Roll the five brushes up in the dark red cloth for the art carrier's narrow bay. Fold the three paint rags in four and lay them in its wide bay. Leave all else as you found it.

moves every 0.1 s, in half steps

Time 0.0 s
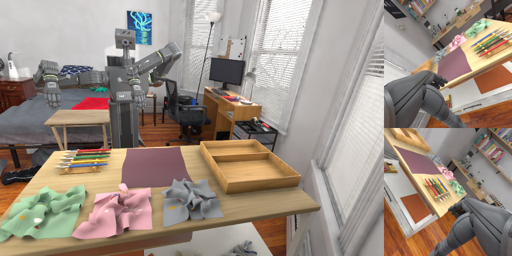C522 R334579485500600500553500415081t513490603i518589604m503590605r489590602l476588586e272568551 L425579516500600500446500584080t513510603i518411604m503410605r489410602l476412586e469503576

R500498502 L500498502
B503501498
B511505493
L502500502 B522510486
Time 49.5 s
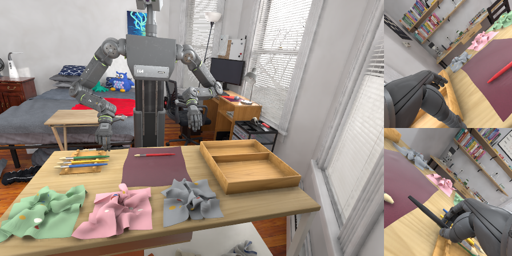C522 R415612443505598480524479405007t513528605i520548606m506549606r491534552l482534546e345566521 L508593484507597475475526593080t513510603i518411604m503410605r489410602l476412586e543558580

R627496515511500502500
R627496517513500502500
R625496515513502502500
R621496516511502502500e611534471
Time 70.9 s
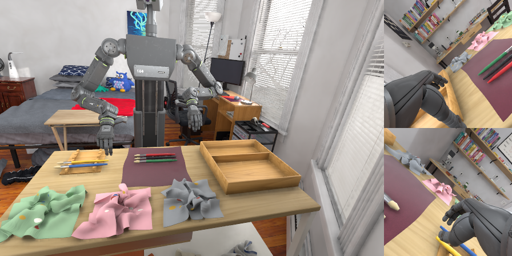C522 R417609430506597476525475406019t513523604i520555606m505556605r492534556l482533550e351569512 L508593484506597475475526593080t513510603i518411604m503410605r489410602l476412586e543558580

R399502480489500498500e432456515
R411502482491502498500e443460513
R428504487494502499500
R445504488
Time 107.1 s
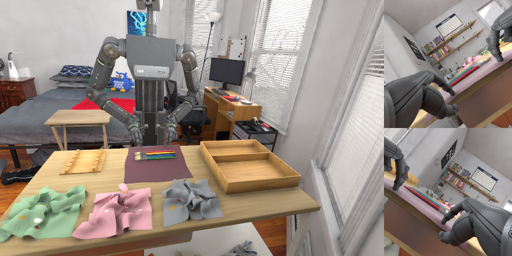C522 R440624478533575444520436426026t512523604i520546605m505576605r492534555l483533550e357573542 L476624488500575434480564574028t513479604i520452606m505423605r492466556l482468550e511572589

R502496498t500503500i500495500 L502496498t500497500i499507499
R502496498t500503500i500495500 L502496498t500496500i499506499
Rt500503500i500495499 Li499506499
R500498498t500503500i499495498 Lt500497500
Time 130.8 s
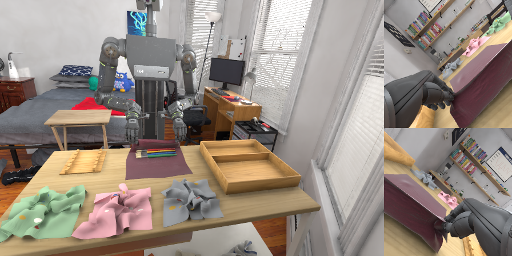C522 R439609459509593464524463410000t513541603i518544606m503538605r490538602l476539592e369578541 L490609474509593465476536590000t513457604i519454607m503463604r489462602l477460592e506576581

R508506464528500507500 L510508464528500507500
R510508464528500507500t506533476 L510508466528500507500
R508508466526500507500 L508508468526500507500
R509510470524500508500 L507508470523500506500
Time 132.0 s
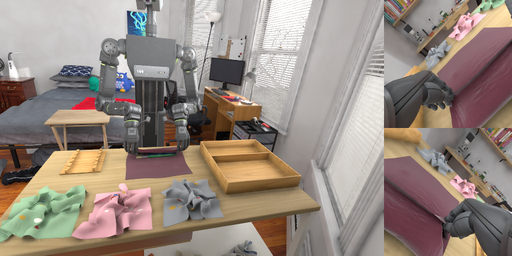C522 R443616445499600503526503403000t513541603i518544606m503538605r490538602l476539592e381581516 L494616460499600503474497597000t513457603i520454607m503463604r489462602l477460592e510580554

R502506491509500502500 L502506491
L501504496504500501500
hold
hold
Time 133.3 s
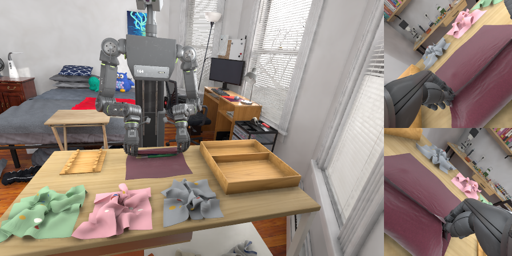C522 R443617444497600507526507404000t513541603i518544606m503538605r490538602l476539592e383580514 L494617459498600507474493596000t513457603i520454607m503463604r489462602l477460592e509580551

hold
R500498500t505527483i497480490m501494496r499505501l499504501 L500500500t505469480i496524488m501504497r499495501l498497501
Rt501500500i500505501m499516503r498520505l495519503 Lt501498499i499500500m499484504r498480504l494482503
R502498498t500462504i500533502m499537503r497542503l497538499 L502498498t499536504i500471501m499459504r499457502l496464499
R501498496502500500500t500450501i500542498m500545501r500541500l501539494 L501498496502500500500t500552501i500463498m500450501r498457499l501460494
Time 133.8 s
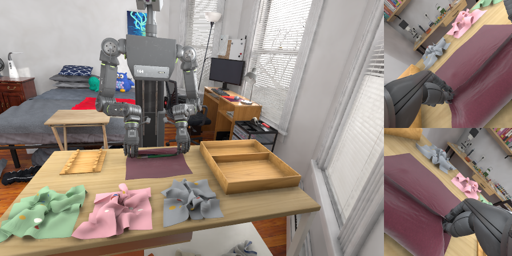C522 R443617444497600507526507404007t513534605i519554608m503554608r487558607l471559595e383580514 L494617459498600507474493596000t514460604i520445608m502449607r487442607l471442595e509580551

R503498493t500452497i498536496m501534497r501530496e499496482 L503498493502500502500t500552498i498464495m502458496r501473497l504473493
R502496491504500499500t500476496m501518497r503514496e495492474 L502498491504500501500t500529495i498480495m501482496r502487497l503487495
R502496489m500508498r502507497l502506497e493492471 L502498491t499511497i498492498r502493498l502494496
R502496489502500502500i500502499l501506497e493492471 L502496491m500501501
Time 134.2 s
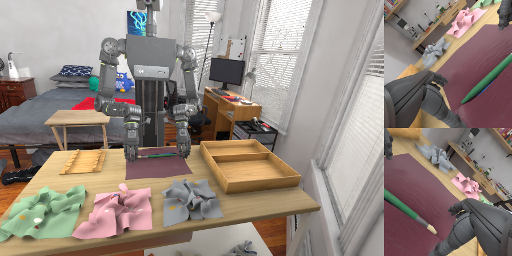C522 R444616442497600508526509404081t513490603i517589604m503588606r489588603l476583589e382579511 L495617457498600509475491596080t513510603i518410604m503409605r489412603l475415587e510580549

R502496491502500502500l500505497 L502496491502500500500r501498499
R502496491l500503498 L502494491502500502500
R501494494502500500500 L502494491
R501490496 L501490492
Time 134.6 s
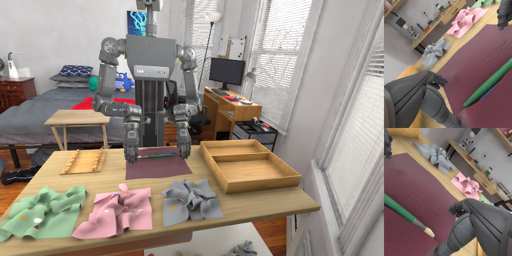C522 R444616440497599510526510404081t513489603i517589604m503589605r490590602l477585587e382579508 L495616456497599510475489596080t512511603i517411604m503411606r490410602l477415587e510580547

R501486496504500497500 L501486492500500502500
R504484497 L501482492501500504500
R504482497503500495500 L501482492501500506500
R504482497503500495500 L499482492501498506500
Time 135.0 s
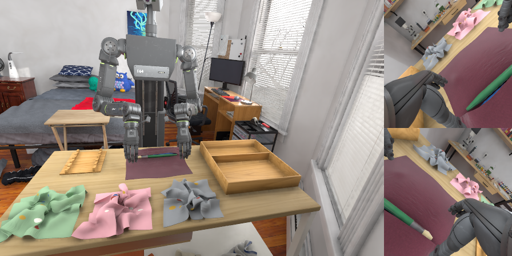C522 R445614440498599511526511404081t513489603i517589604m503589605r490590602l477585587e383578506 L495614454495599511475488596080t512511603i517411604m503411606r490410602l477415587e510579545

R504482497503500493500 L499482494499498506500
R504486499 L497484496499498506500
R504488501503502493500 L495488497499500506500
R507492503 L492492499499500506500
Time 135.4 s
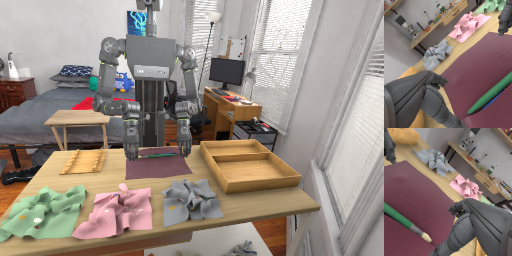C522 R445612439501599513526512404081t513489603i517589604m503589605r490590602l477586587e383578506 L495611453492599511474488596080t512511603i517411604m503411606r490410602l477414587e510579543

R509494504503502493500 L489494498499500506500e507496495
R511496504503500493500 L486496499499498506500e513494494
R513496506502500491500e501498496 L483496497499498506500e517494491
R515496505503500493500e498496490 L481498497499498508500e513496492
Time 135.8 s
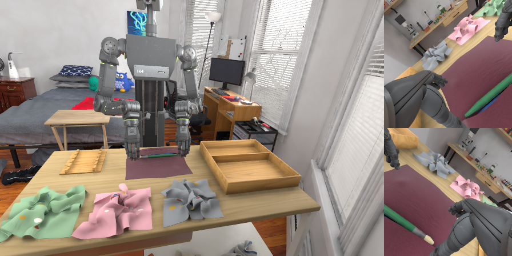C522 R447611440505599515526513404081t513489603i517589604m503589605r490590602l477586587e384578506 L493611452488599510474487596080t512511603i517411604m503411606r490410602l477414587e511578542

R518496507503502493500e495496487 L479498496499500508500
R518496507503502493500e495496485 L479496496499500508500
R518498507503502493500 L479496496499500508500
R515498505503500493500 L479496498
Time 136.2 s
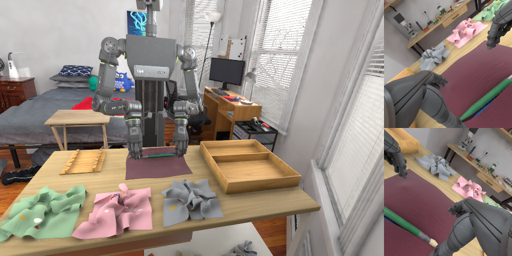C522 R450610441509598516525513404081t513489603i517589604m503589605r490590602l477586587e383578504 L489610451484598510475486596080t512511603i517411604m503411606r490410602l476413587e511578541

R513498506503500493500 L481498497499498506500e497498494
R511498506 L484498499e505496495
R509498504501500496500 L487498498499500504500e515494493
R507498503 L492498499499500504500e517494493
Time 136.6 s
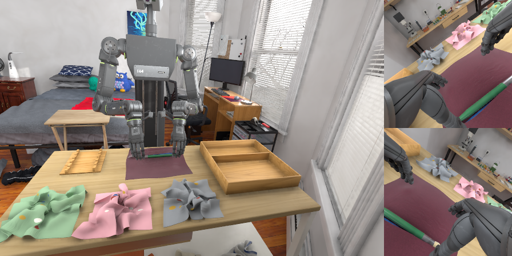C522 R452610441512598518526514404081t513489603i517589604m503589605r490590602l477587586e384578504 L486610451481598509474486596080t512511603i517411604m503411606r490410602l476413586e511578540

hold
R502498502
hold
hold
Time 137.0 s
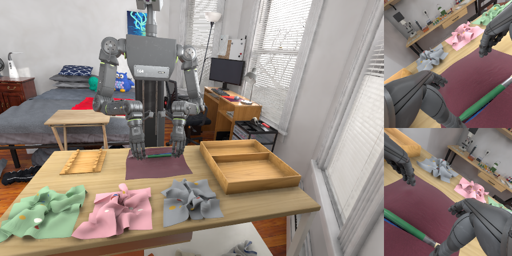C522 R453610441512598518526514404081t513489603i517589604m503589605r490590602l477587586e384578504 L486610451479597509475486596080t512511603i517411604m503411606r490410602l476413586e513578540

hold
hold
hold
R499498504
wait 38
R499500506500500498500 L497500507498500500500
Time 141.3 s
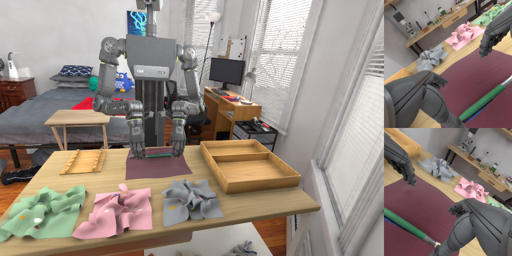C522 R453610442512598518526514404081t513489603i517589604m503589605r490590602l477587586e384578504 L486610451479597509475486596080t512511603i517411604m503411606r490410602l476413586e513578540

R499502514498500498500 L495502515
R497504527495502497500 L489506527494500499500
R493508538493502495500 L487508539492500499500
R491510549493500493500 L483512550490500500500
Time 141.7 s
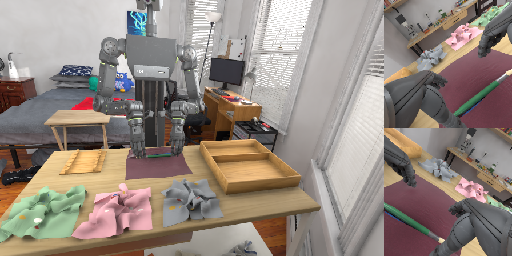C522 R453611445515598515525511404081t513489603i517589604m503589605r490590602l477587586e383579508 L484611455479598506475489596080t512511603i517411604m503411606r490410602l476413586e513578544

R490514557491500494500 L480512559488500502500
R489514563490500492500 L477516563488500502500
R490516567488500492500 L476516566486500503500
R490516567490500492500 L476516566486500503500
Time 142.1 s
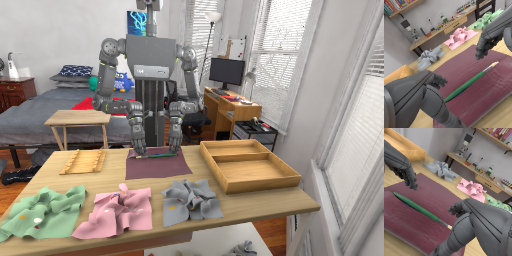C522 R451613455519598509526504404081t513489603i517589604m503589605r490590602l477587586e377580517 L481614464478598499474496597080t512511603i517411604m503411606r490410602l476413586e512579556

R492516565490500492500 L478514565488500502500
R493514558491500494500 L479514561490500502500
R493512552491500494500 L481512552490500502500
R493510540 L485510539
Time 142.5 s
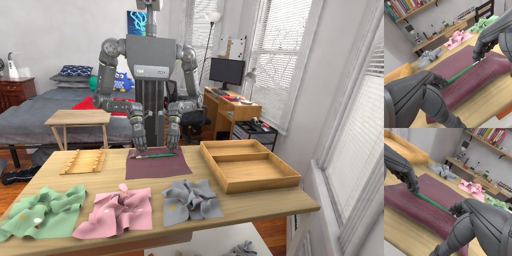C522 R450616464523597504526498403081t513489603i517589604m503589605r490590602l477587586e373580528 L477616474477597493474501597080t512511603i517411604m504411606r490410602l476413586e511578568

R495508527495500497500 L489508528494500501500
R497504517
L498502509
hold
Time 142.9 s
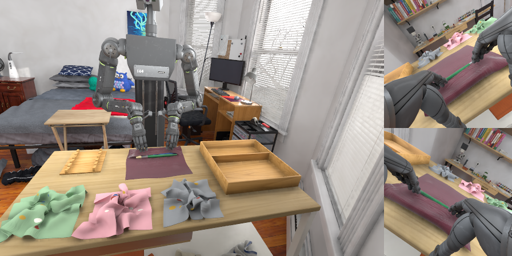C522 R450617467524597503526496403081t513489603i517589604m503589605r490590602l477587586e371579531 L476617476477597491474503597080t512511603i517411604m503411606r490410602l476413586e511578572

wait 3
R498500500
R498502500 L498502500
R498506500 L498506500
R500510502 L498510500
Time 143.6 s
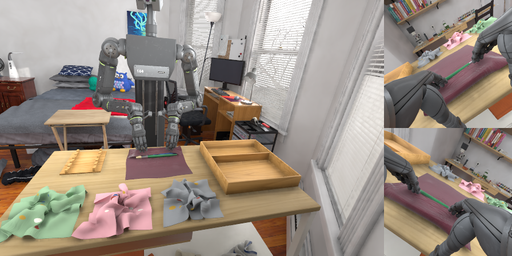C522 R449617467524597503526496403081t513489603i517589604m503589605r490590602l477587586e371579532 L476617476477597491474503597080t512511603i517411604m503411606r490410602l476413586e511578572

R500512502 L500512502
R500512502 L500512502
R500510500 L500510502
R500508500 L500508502
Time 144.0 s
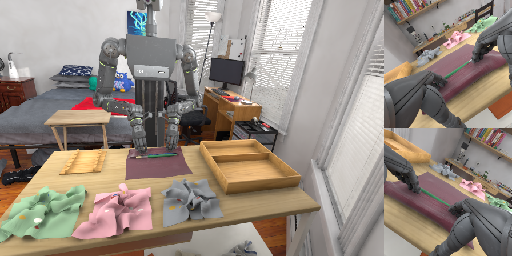C522 R450619467524597503526496404081t513489603i517589604m503590605r490590602l477587586e371579532 L476619476477597490474503597080t512511603i517411604m504410605r490410602l476413586e510578572

R500498502 L500498502
Lm499501500
L500498500
hold
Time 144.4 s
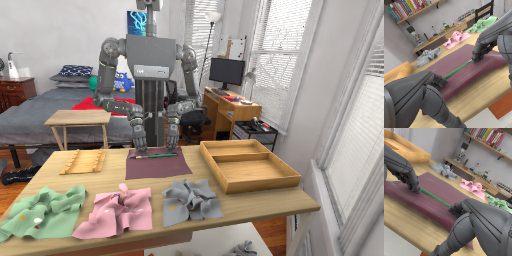C522 R450619467524597503526496403081t513489603i517589604m503590605r490590602l477587586e371579532 L476619476477597491474503597080t512511603i517411604m503410605r490410602l476413586e510578573

hold
hold
R498500500
hold
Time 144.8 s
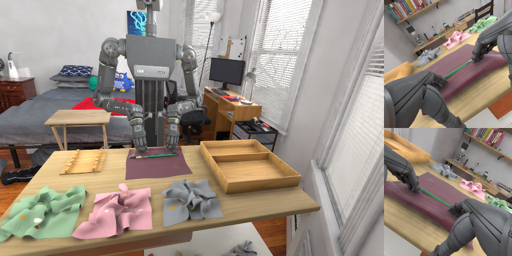C522 R450619467524597503526496403081t513489603i517589604m503590605r490590602l477587586e371579532 L476619476477597491474503597080t512511603i517411604m503410605r490410602l476413586e510578572

hold
L500500500
R500500500
R502500498 L500500498
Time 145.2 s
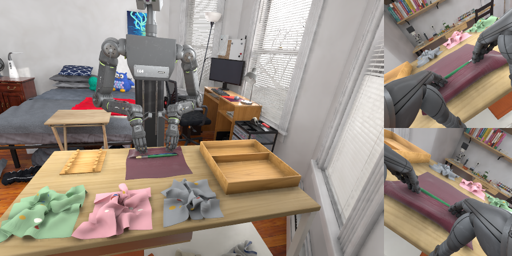C522 R449619467524597503526496404081t513489603i517589604m503590605r490590602l477587586e371579532 L476619476477597491474503597080t512511603i517411604m503410605r490410602l476413586e510578572

R501500496 L501500496
R501500494 L501500494
R501500492 L502500491
R502500491 L502500491
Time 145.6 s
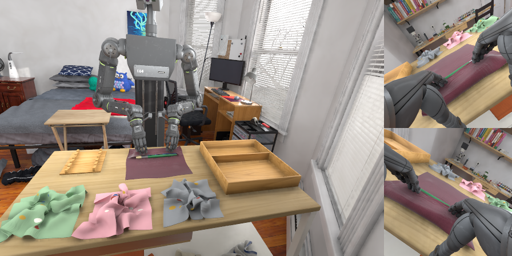C522 R450619466524597503526496403081t513489603i517589604m503590605r490590602l477587586e371579531 L477619475477597491474503597080t512511603i517411604m503410605r490410602l476413586e510578572

R502500489 L504500489
R504498489 L504500487m500501501
R504498487 L503498485
R504498487 L503500483
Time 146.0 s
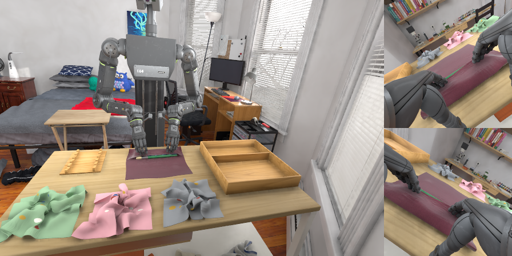C522 R450619464524597503526496404081t513489603i517589604m503589605r490590602l477587586e372580529 L477619473477597491474503597080t512511603i517411604m503410606r490410602l476413586e511578570

R503500485 L503500483
R504500487 L503500483
R504500487 L503498485
R504500489 L504500487500500500500
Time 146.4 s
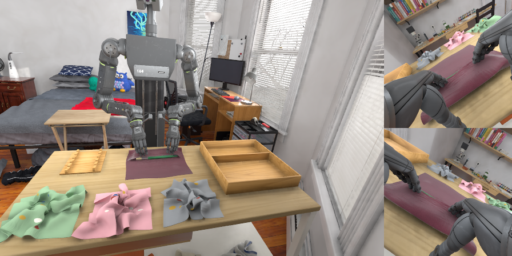C522 R451619461524597502526496404081t513489603i517589604m503590605r490590602l477587586e373580528 L478619470477597491474503597080t512511603i517411604m503411606r490410602l476413586e511579567

R502500489 L504500489
L502500491
R501500496 Lm500500499
hold
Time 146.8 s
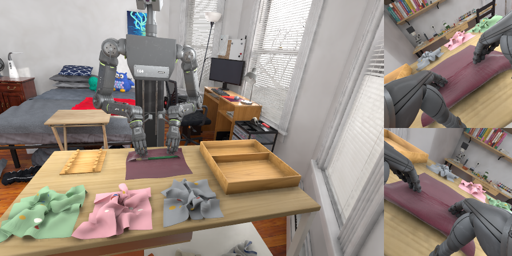C522 R451619460524597503526496403081t513489603i517589604m504590605r490590602l477587586e374580526 L478619468477597490474503597080t512511603i517411604m504410605r490410602l476413586e511579565

hold
Lm499500500
hold
hold
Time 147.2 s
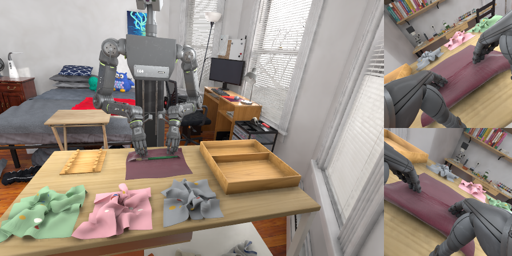C522 R451619460524597503526496403081t513489603i517589604m503590605r490590602l477587586e374580526 L478619468477597491474503597080t512511603i517411604m503410605r490410602l476413586e511579565

Lm500500501
hold
hold
hold
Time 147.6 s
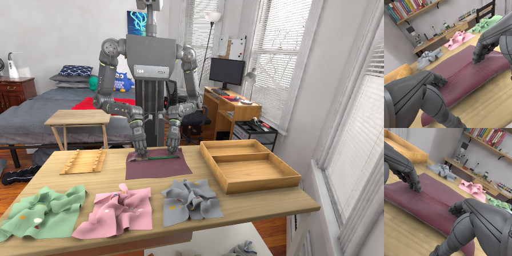C522 R451619460524597503526496403081t513489603i517589604m503590605r490590602l477587586e374580526 L478619468477597491474503597080t512511603i517411604m503410605r490410602l476413586e511579565

Lm500501500
hold
hold
Lm500501500
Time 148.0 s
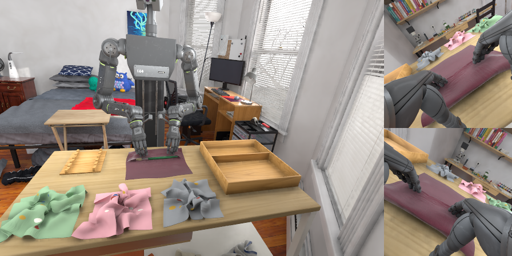C522 R451619460524597503526496403081t513489603i517589604m503590605r490590602l477587586e374580526 L478619468477597491474503597080t512511603i517411604m503410605r490410602l476413586e511579565

hold
hold
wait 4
L500500500
R500498500 L500498498m500501501
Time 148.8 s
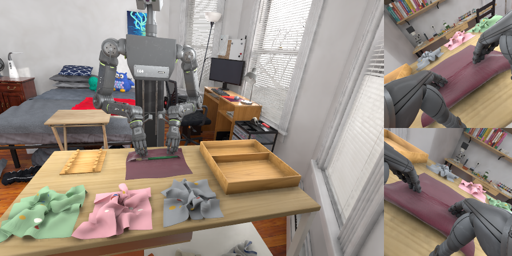C522 R451619460524597503526496403081t513489603i517589604m503590605r490590602l477587586e374580526 L478619468477597491474503597080t512511603i517411604m503410605r490410602l476413586e511579565

R500498498 L501498496
R501498494 L501498494
R501498492 L502498491m500501500
R502496491 L502498491
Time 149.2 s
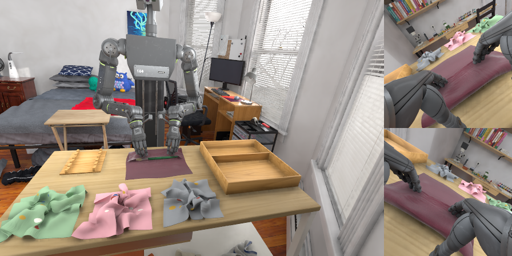C522 R452619459524597503526496403081t513489603i517589604m503590605r490590602l477587586e374580525 L479618467477597491474503597080t512511603i517411604m503411606r490410602l476413586e511579564

R502496491 L502498491
R502498491 L502498491
R502498491 L502498489
R502498491 L502498489m500499499
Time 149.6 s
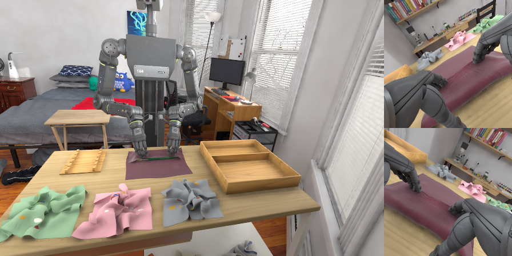C522 R452618457524597503526496403081t513489603i517589604m503589605r490590602l477587586e375580524 L479618465477597491474503597080t512511603i517411604m503411606r490410602l476413586e511579563

R502498491 L502498489
R502498489 L504498487m500499500
R502500489 L504498487
R502500489 L503500485
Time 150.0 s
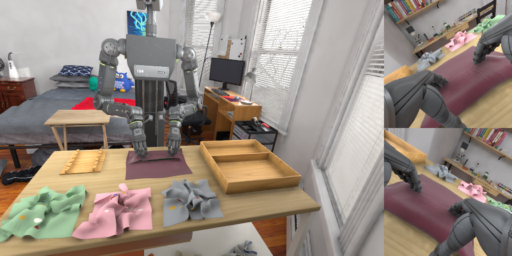C522 R453618455524597503526496404081t513489603i517589604m503589605r490590602l477587586e376580523 L480618463477597491474503597080t512511603i517411604m503410605r490410602l476413586e511579560

R502500489 L504500487
R502498491 L504500489
hold
R501498496 L501500496
